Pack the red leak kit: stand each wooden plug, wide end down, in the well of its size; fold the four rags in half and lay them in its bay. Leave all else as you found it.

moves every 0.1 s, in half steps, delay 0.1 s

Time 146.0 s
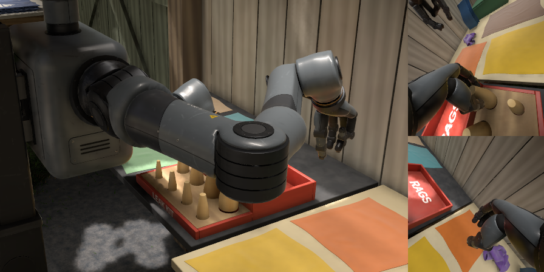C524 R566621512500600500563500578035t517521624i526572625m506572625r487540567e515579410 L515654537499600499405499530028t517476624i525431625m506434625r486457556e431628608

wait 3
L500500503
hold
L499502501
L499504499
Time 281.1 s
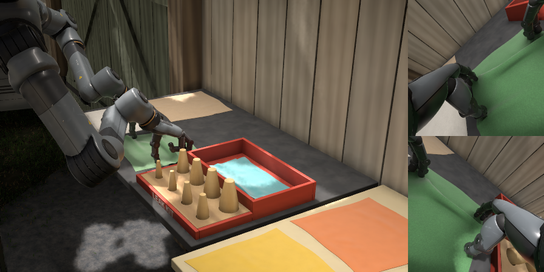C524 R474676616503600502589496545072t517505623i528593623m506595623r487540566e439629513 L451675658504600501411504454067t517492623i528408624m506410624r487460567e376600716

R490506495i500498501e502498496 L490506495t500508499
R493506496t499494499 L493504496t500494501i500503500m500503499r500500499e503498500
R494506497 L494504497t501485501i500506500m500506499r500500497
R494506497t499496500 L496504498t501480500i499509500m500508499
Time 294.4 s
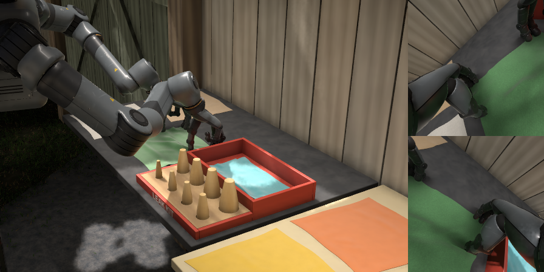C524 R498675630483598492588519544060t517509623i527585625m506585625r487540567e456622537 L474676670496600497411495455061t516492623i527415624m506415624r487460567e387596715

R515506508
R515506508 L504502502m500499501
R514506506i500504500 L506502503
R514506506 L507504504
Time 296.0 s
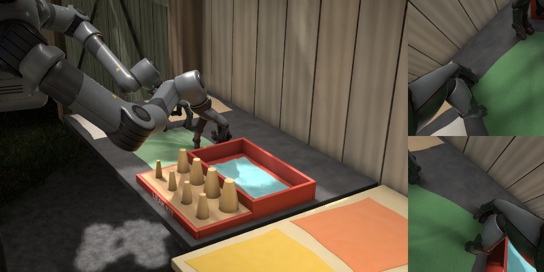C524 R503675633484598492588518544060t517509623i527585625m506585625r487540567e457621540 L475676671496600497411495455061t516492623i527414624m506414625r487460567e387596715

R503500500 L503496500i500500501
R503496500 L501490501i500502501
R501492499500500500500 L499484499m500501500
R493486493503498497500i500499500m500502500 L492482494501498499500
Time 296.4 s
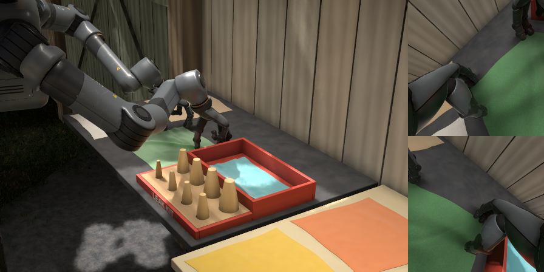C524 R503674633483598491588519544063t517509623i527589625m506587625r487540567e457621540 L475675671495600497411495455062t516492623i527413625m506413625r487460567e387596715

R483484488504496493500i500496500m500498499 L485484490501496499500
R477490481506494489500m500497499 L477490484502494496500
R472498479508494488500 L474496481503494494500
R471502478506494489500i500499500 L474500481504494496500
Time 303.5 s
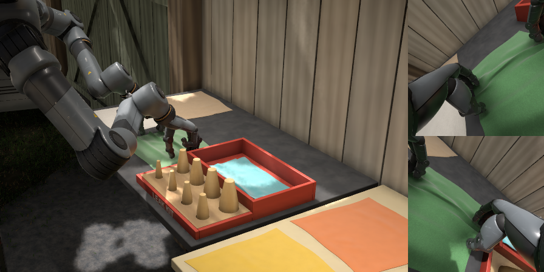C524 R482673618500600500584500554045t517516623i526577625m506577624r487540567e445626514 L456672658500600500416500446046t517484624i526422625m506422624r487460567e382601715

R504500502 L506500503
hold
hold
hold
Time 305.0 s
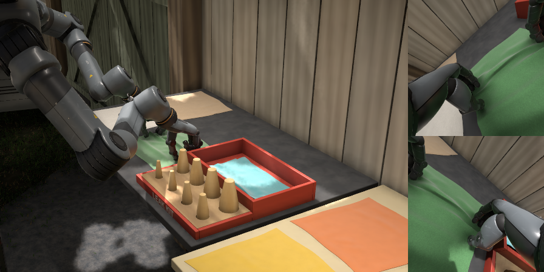C524 R483676619500600500584499554030t517525623i526571625m506571624r487540566e445626515 L457675658500600500416499446027t517474623i526430624m506430624r487460565e382602715

R500504500 L499504499
Rt500496500 Li500497500
Rt500495500 Li500497500m500499500
hold
Rt500495500m500502500 Lt500502501i500496501
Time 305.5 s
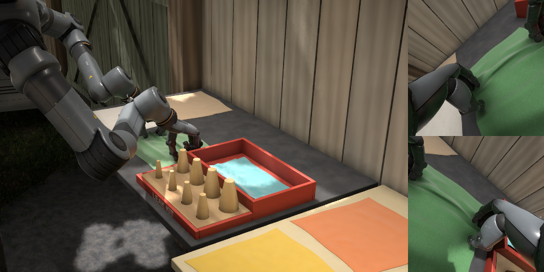C524 R484677619501600501584499554033t517523623i526572624m506572624r487540567e445627515 L456676658500600500416500446033t517478623i526429624m506428624r487460567e382602715

Rt500495501
Lt499503501m500499501
R499504499t500500501i500498500m500498500 Lt500499500i500501500m500502500
Rt500504500i500496500m500496500 L501504501t500495500i500505500m500505500
Rt500504500i500496500m500495500 Lm500505500
R500504500t500505500i500496500m500495500 Li499505500m500505500
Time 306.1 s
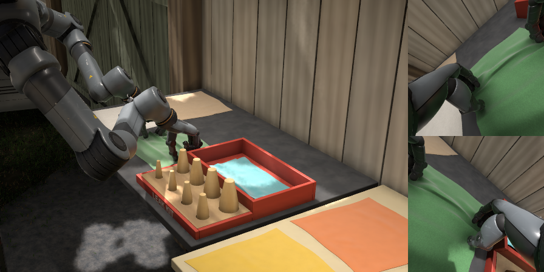C524 R483676619500600501584499554031t517523624i526570625m506570624r487540567e445627515 L457676658500600500416500446031t517477624i526429625m506431624r487460567e382602715

Ri500496500m500495500 Lt500494500i499507500m500505500
Rt500505500i500496500m500495500 Lm500505500
Rt500506500i500495500m500495500 Lt500495500i500503499m500505500
Rt500502499i500495500m500495500 Lt500495500m500505500
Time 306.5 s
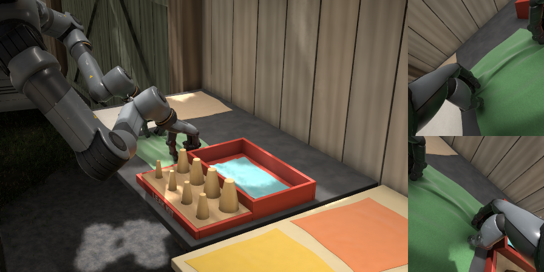C524 R483676619500600500584500554025t516524624i525566625m506565624r487540567e445627515 L457676659500600500416500446021t517471624i525431626m506436625r487460567e382602715

Ri500495500m500495500 Lt500495500m500505500
R503506500i500495500m500495500 Lt500494500m500505500
Ri500495500m500495500 Lt500494500m500505500
Ri500495500m500495500 Lt500493499m500505500
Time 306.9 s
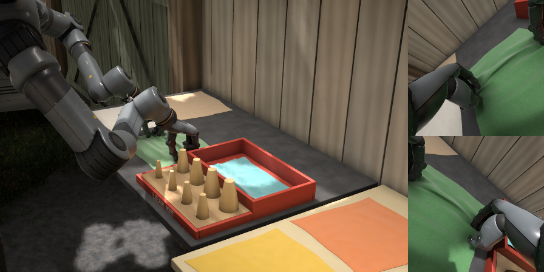C524 R483677619500600501584499554019t516524623i525559625m506559625r487540567e445627516 L456676658500600499416499446012t516467624i525434624m506443625r487460567e382602715

Ri500495500m500494500 Lt500497499m500505500
Ri499495500m500496500 Lm500505500
Ri499494500m500500499 Lm500506500
Ri499494499 Lt501494499m500501499
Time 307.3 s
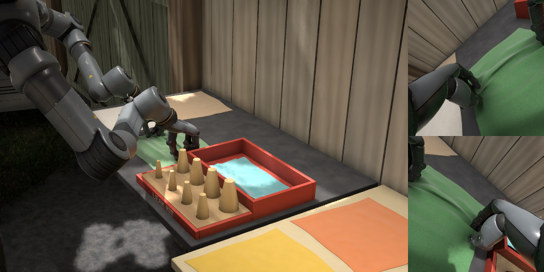C524 R484676619501600501584499554013t516526623i524553625m506556626r487540567e445627516 L456676658500600499416499446010t516467624i525434624m506448625r487460567e382602715

Rt501504500i500498499m500496499 Lt501490498i500502500m500502498r500500499
Rt501508499i500498499m500494499r500500498 Lt502487496i500504499m500503497r500500497
Rt501510498i500499499m500493498r500500497 Li500504499
Rt501509498i500497499m500494498 Lt501490497i500503499m500504498r500500497
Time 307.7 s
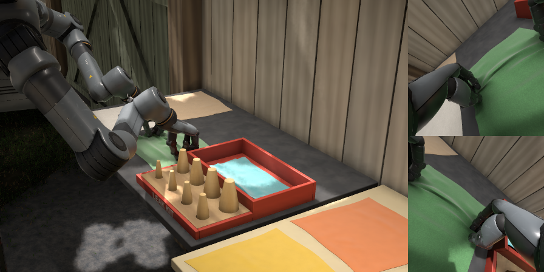C524 R483677619501600501584499554005t517530623i524549624m506553624r487540566e445627516 L456676658500600500416499446002t517461623i525436624m506449624r487460565e382602715

Rr500500497 L501502501r500500497
R501502499r500500497 L501502501r500500497
R503502500t500506499i500497499m500497499r500500497 Lr500500497
Ri500496499m500496499r500500497 L503502500r500500497
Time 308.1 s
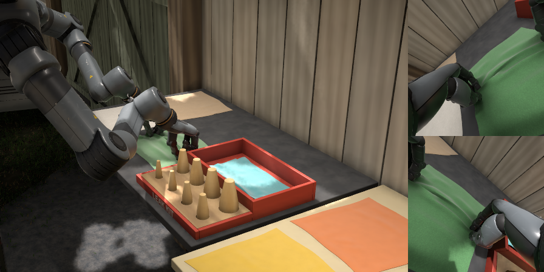C524 R483677619500600501584499554000t517532622i524548624m506550624r487540562e445627516 L457676659500600500416500446000t518460623i525438623m506449624r487460561e382602715

Rr500500497 Le506496500
R503504500t500507499 Lr500499498
R503504500t500508498i500495498m500496498r500501498 L501502501
Rt501509498 Lr500499499
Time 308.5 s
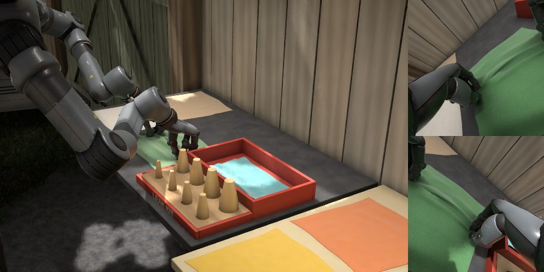C524 R484677619500600501584499554000t517532623i524548624m506549624r487541558e445627516 L457676659500600500416500446000t518459623i525438623m506449624r487459558e383602715

R503504500m500496499 Lr500499499
Rr500501499 Lr500499499
Lr500499499
Rr500501499
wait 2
R501502499t501514496i499493497m500494497 Lt501489496i500503500m500507497
Rt502518494i499491496m500493496 L501500501t501485494i500505499m500509496
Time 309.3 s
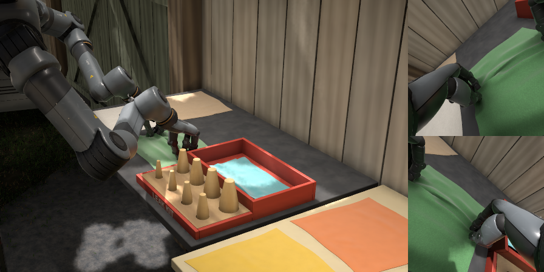C524 R484677619500600501584499554000t517532623i524548624m506548624r486542556e445627516 L457676659500600500416500446000t518459623i525438623m506449624r486457556e383602715

R501500499 L501498501t501485494
R501498499i499490496m500493496 L500498500i500503499m500509496
Lt500487495
R500498500m500493496 L501496499
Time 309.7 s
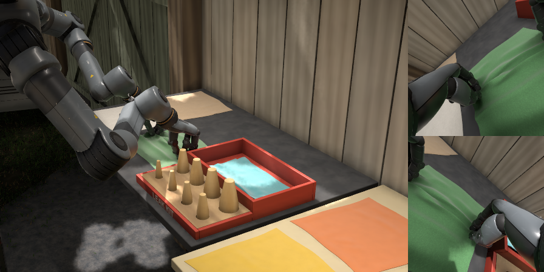C524 R484676619500600500584500554000t517533623i524548624m506547624r486542556e445627516 L457676659500600500416499446000t519456622i525441623m506450624r486457556e382601715

R500494500t502519494m500492496 L500494500i500503499
R500490500 L500490500m500509495
R500486500 L500488500t500487494
R500484500 L500484500
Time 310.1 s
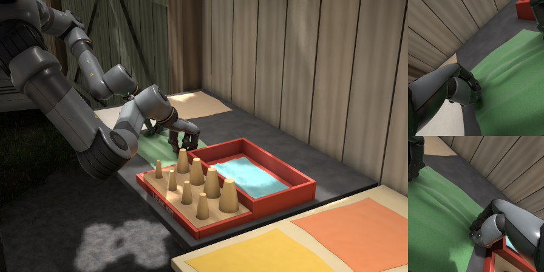C524 R484675619500600500584500554000t517533623i524548624m506546624r486542556e445626516 L457674659500600500416499446000t519456622i525441623m506449625r486457556e382601715

R500482500 L500482500
R500480500 L500480500i500504499
R499480501 L500480500
R499482501 L500482500
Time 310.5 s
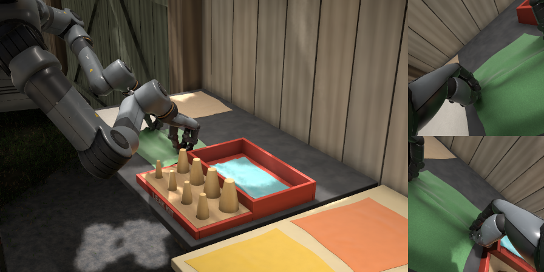C524 R484671619500600501584499554000t517533623i524548624m506546624r486542556e446626515 L457670659500600500416500446000t519456622i525441623m506450624r486457556e382599716

R500486500 L499486499
R501490499e507490499 L499492499
L500496500
hold
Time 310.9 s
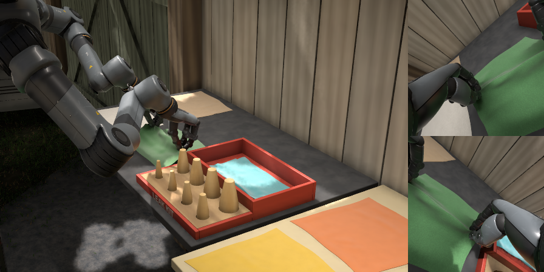C524 R484668619501600500584499554000t517533623i524548624m506546624r486542556e447624515 L457668659500600500416500446000t519456622i525441623m506450624r486457556e382598716

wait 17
R500498500 L500498500
R500494500 L500494500
R500486500 L501486501
R500480500 L501480501
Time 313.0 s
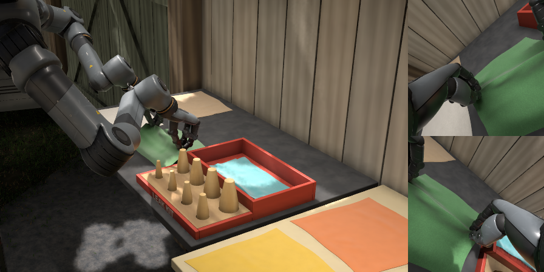C524 R484668619500600500584499554000t517533623i524548624m506546624r486542556e447624515 L457667659500600500416500446000t519456622i525441623m506450624r486457556e382598716

R501474501 L501474499
R503468500500502500500 L501468499500502500500
R501462501 L503460500e501474507
R501456501499502501500 L503454500e503468509
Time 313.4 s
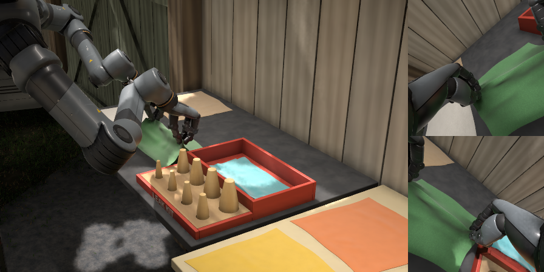C524 R484662619500600501585499553000t517533623i524548624m506546624r486542556e449623516 L457662659500600500415500447000t519456622i525441623m506450624r486457556e382595717

R506448503 L506448503500502500500
R511444506500502500500 L510444505
R518444511 L517442509500502500500
R526446514500502500500 L526446514500502500500
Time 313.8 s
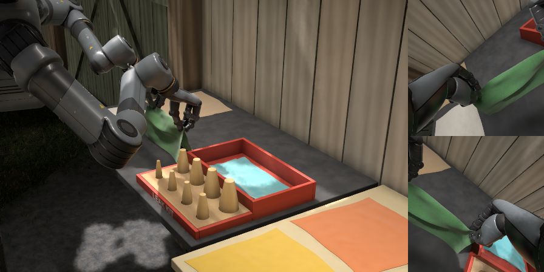C524 R486652620500600500585500552000t517533623i524548624m506546624r486542556e452620517 L459651660500600500415500448000t519456622i525441623m506450624r486457556e382589718

R538454520 L536454518
R544466524499502501500 L543464523500502500500
R551476526e527476535 L550476527
R556484527e523478531 L556484527
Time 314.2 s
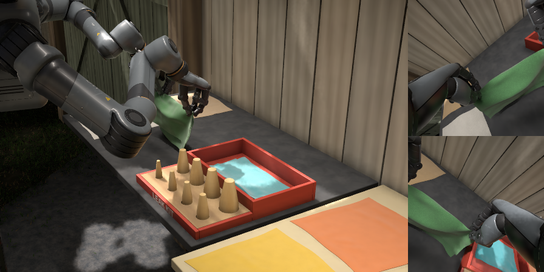C524 R493642624500600500586500551000t517533623i524548624m506546624r486542556e457616524 L466641663500600500414500449000t519456622i525441623m506450624r486457556e383583719

R557492529e519484532 L556492527
R557498529e516488535 L556496527
R554500529e513488534 L554500529
R554498529e513486534 L554500529
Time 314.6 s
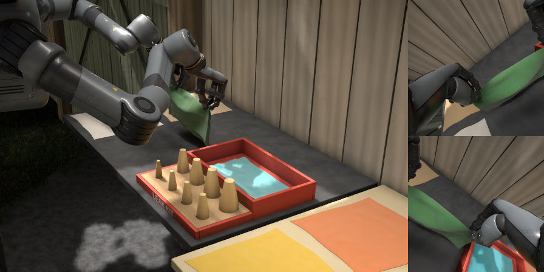C524 R505640630499600499586501551000t517533623i524548624m506546624r486542556e462612531 L478639669500600500414500450000t519456622i525441623m506450624r486457556e388583718

R557500529e513484537 L554500529
R557500529 L556498527
R556500527 L556498527
R556500527 L554500526e532498487
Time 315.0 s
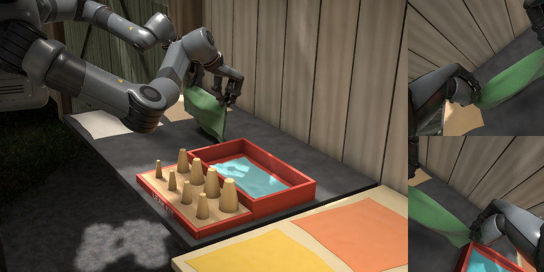C524 R518640636499600499586501551000t517533623i524548624m506546624r486542556e465609540 L490639676500600500414500450000t519456622i525441623m506450624r486457556e394584715

R559500522 L557500520
R560498515 L559498513
R561500501 L561500501
R560500488 L560500488
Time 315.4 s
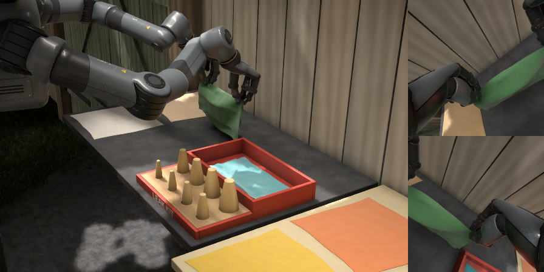C524 R530640641499600499586501551000t517533623i524548624m506546624r486542556e467604549 L503639680499600500414500450000t519456622i525441623m506450624r486457556e401585712

R556500472 L555500474
R549500462 L549500462
R541500453 L541500453
R536500447 L536500447
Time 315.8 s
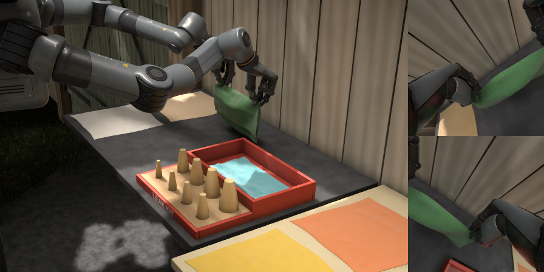C524 R542640636500600500586501551000t517533623i524548624m506546624r486542556e468601551 L515640675499600500414499450000t519456622i525441623m506450624r486457556e412587705

R533500445 L533500445e541498462
R530502444 L530500444
R530500444e504492469 L530500444
R530500444 L530500444
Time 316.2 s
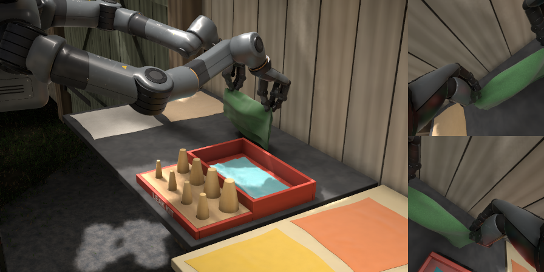C524 R550640625500600500586500551000t517533623i524548624m506546624r486542556e468601545 L522640664500600500414500450000t519456622i525441623m506450624r486457556e421587696

R530500444 L530500444
R530502444 L532500446
R530500444 L532502446
R530500447 L532500443
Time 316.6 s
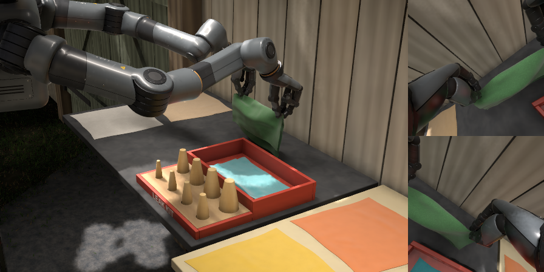C524 R556640614500600500586500550000t517533623i524548624m506546624r486542556e469599540 L528640653499600500414500450000t519456622i525441623m506450624r486457556e429588686

R532500446 L530500444
R532500446 L530500444e526492440
R530500444 L530500444
R530500444 L530498444500500497500
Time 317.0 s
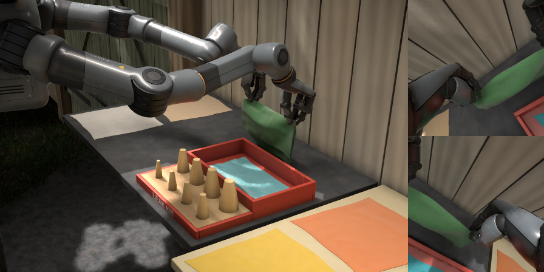C524 R563640601500600500586500550000t517533623i524548624m506546624r486542556e469598537 L536641640499600500414499450000t519456622i525441623m506450624r486457556e435588673

R529500446 L529500446
R526500449 L527500447
R520502451 L523500451
R517502454 L517500454
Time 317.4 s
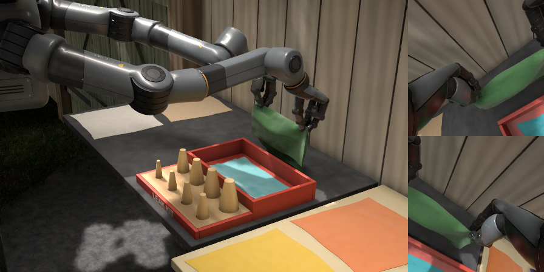C524 R570641589500600500586500550000t517533623i524548624m506546624r486542556e469596535 L542641628500600500414500450000t519456622i525441623m506450624r486457556e439587657

R511502459 L511500459
R505502468 L505502468
R498502474 L498502474
R492502483 L494504481
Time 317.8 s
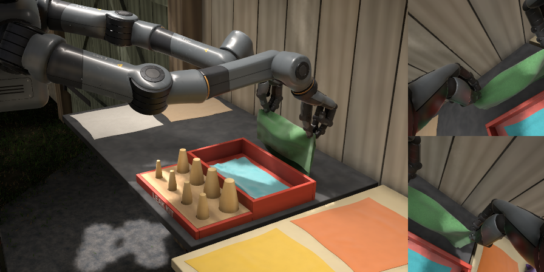C524 R572641580500600500586500550000t517533623i524548624m506546624r486542556e469595533 L545642619500600500414500450000t519456622i525441623m506450624r486457556e439586643

R490502490 L493504490
R493502496 L493502496
R496500498
hold
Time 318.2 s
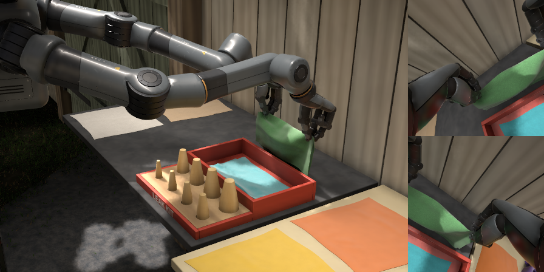C524 R571642577500600500586500550000t517533623i524548624m506546624r486542556e468597529 L544642616500600500414500450000t519456622i525441623m506450624r486457556e439587643

hold
hold
hold
hold
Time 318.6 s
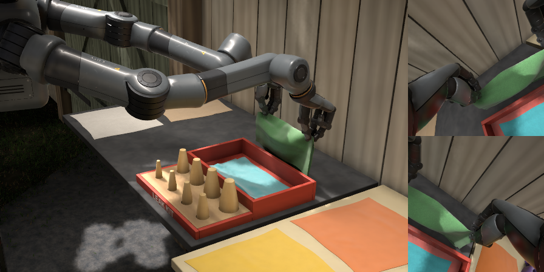C524 R571642577500600500586500550000t517533623i524548624m506546624r486542556e468597529 L544642616500600500414500450000t519456622i525441623m506450624r486457556e439587643

hold
hold
hold
hold
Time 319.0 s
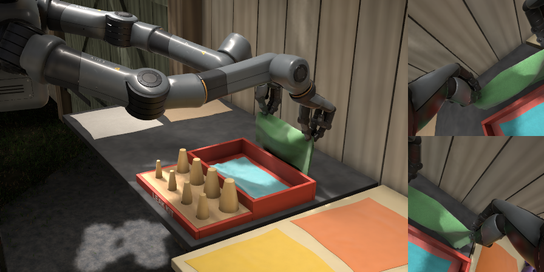C524 R571642577500600500586500550000t517533623i524548624m506546624r486542556e468597529 L544642616500600500414500450000t519456622i525441623m506450624r486457556e439587643

hold
hold
hold
hold
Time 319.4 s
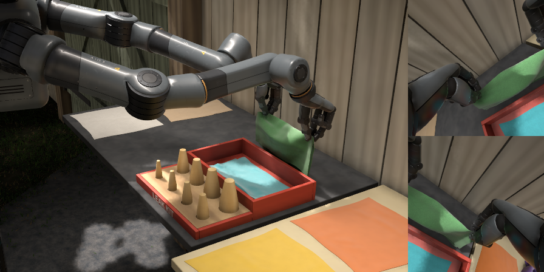C524 R571642577500600500586500550000t517533623i524548624m506546624r486542556e468597529 L544642616500600500414500450000t519456622i525441623m506450624r486457556e439587643

hold
hold
hold
R499500499 L497500500
R496502496 L494502497
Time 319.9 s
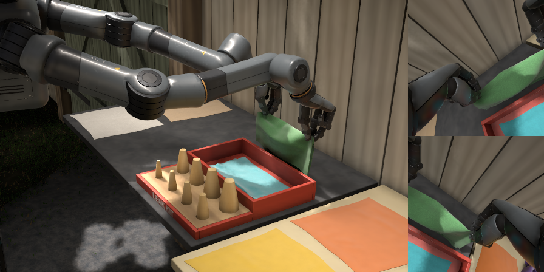C524 R571642577500600500586500550000t517533623i524548624m506546624r486542556e468597529 L544642616500600500414500450000t519456622i525441623m506450624r486457556e439587643

R492504494e494500481 L492504494
R488506492 L489506494
R483508491 L485510492
R481510488 L481512491e498506524
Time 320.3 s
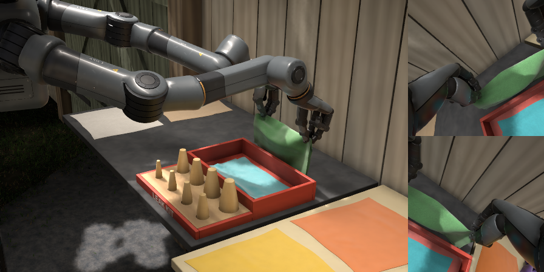C524 R569643576500600500586500550000t517533623i524548624m506546624r486542556e467597526 L542643615500600500414500450000t519456622i525441623m506450624r486457556e439588645

R478512488 L476516486e498506524
R475516485 L474518486e498508524
R474518484 L472520485
R477520484 L475520488
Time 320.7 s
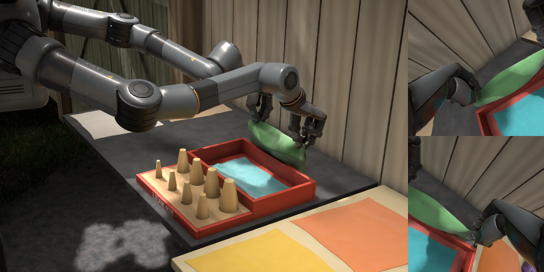C524 R564646573500600500586500550000t517533623i524548624m506546624r486542556e464600519 L536647612500600500414500450000t519456622i525441623m506450624r486457556e439590651

R476520486499500501500 L476520486500500503500
R476522486 L476522486
R476522486500500503500 L476524486499500501500
R476522486 L478524488499500501500
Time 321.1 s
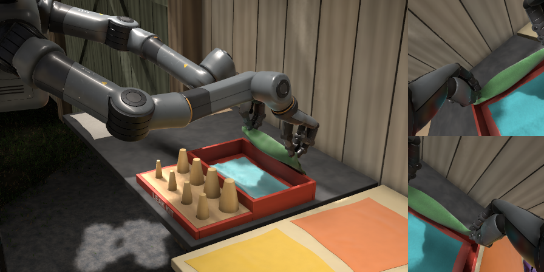C524 R559651570499600499587501550000t517533623i524548624m506546624r486542556e461603513 L531651609499600500414499449000t519456622i525441623m506450624r486457556e438592653

R476522486499498501500 L478524488
R476524486 L476522486500500503500
R476522486500500503500 L476522486
R476522486 L476524486497500503500
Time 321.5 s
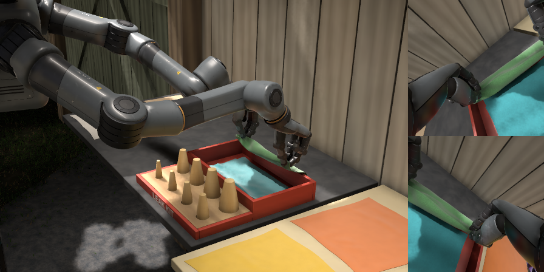C524 R554656567498600499586502551000t517533623i524548624m506546624r486542556e457605509 L526656606498600499414498449000t519456622i525441623m506450624r486457556e437596654

R476522486498500504500 L478524488
R478522488 L478522488497500503500
R478522488497500503500 L476524486498502504500e497506503
R476522486497500503500 L476522486
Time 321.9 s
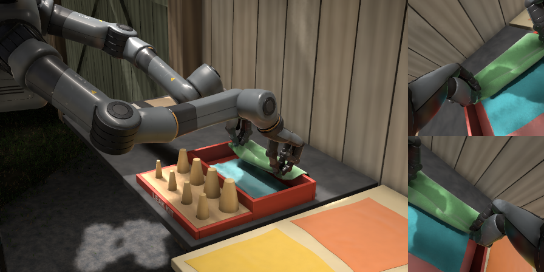C524 R549661564496600498586504551000t517533623i524548624m506546624r486542556e454606505 L521661603496600497414495449000t519456622i525441623m506450624r486457556e436599655

R475522485498500504500 L476520486498500504500
R475520485498500504500 L475520485
R474518486498500504500 L474520484498500504500
R474518486497500503500 L474518486
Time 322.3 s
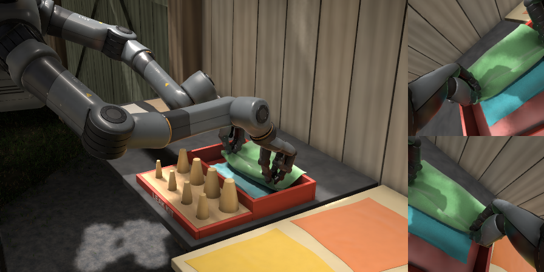C524 R543665561493600497586507550000t517533623i524548624m506546624r486542556e451607501 L516666600493600496414493450000t519456622i525441623m506450624r486457556e435601656

R476514486497500503500 L476514486497500503500
R479512487 L479514489
R483510491500500503500 L483512491
R488508492 L488508492500500503500
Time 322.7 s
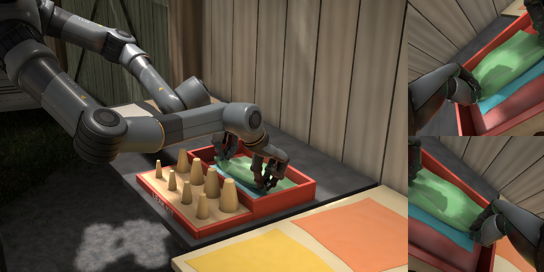C524 R538668558492600495586510550000t517533623i524548624m506546624r486542556e448607498 L511669597492600495414490450000t519456622i525441623m506450624r486457556e434603656

R493504496e497492491 L492504494
R494502497 L494504497
L497502500
hold
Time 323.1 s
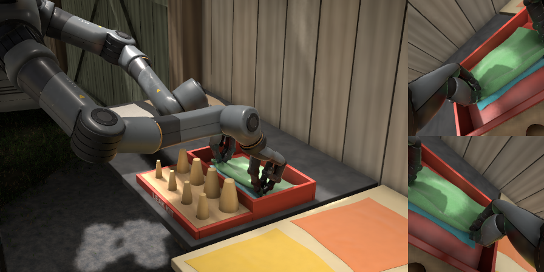C524 R537669557491599495586510550000t517533623i524548624m506546624r486542556e447607496 L509670596491599495414489450000t519456622i525441623m506450624r486457556e434604656

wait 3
R497502500 L499500499
R496502498499500501500 L496502498
R493504496 L490506495499500501500
R489506494499500501500 L489508494
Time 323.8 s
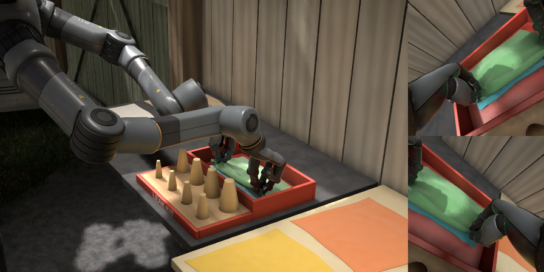C524 R536670557491599495586511550000t517533623i524548624m506546624r486542556e447607496 L509670596491599495414489450000t519456622i525441623m506450624r486457556e434604656

R488508492497500503500 L488508492497500503500
R488508492498500504500 L488506492
R490506495 L490504495500500503500
R494502497499500501500 L494504497500500503500
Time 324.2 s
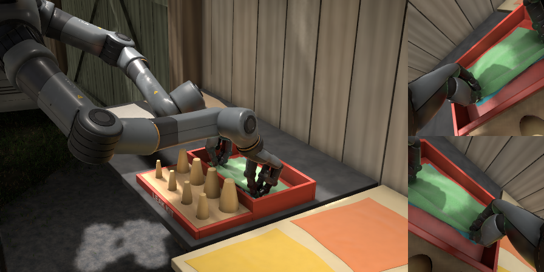C524 R534671555489599494586513550000t517533623i524548624m506546624r486542556e445606495 L506672595489599493414487450000t519456622i525441623m506450624r486457556e433606656

hold
hold
hold
Rt502517495i499493497m500495497r500500501 Lt500490496i500503499m500507496r500500501
Rt501508497i500503500m500505499r500499504 Lt499500499i500499500m500498498r500501504
